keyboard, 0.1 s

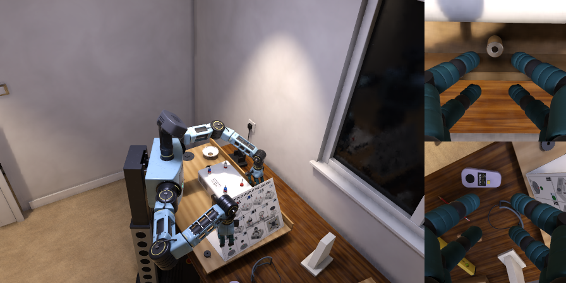R 85 1207 893, 0 100 0, -12 0 99, 27, tips 19 -22 131, 19 22 131, -19 22 131, -19 -22 131. L 310 1472 1524, -1 100 0, -51 0 86, 28, tips 19 22 131, 19 -22 131, -19 -22 131, -19 22 131. Base. Camera 1607, 2 60 80, 100 -3 0

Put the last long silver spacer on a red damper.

-
